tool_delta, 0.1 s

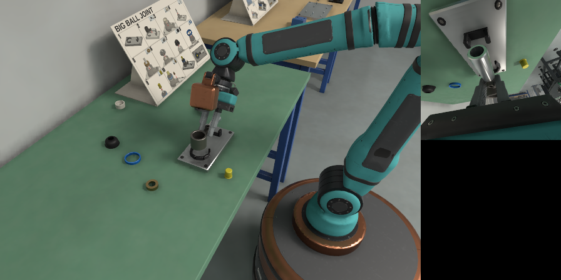R -9 608 746, -28 79 -54, 89 0 -46, 19. Camera 1506, 0 65 76, 100 -1 0

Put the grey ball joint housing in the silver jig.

R516499499500501500481
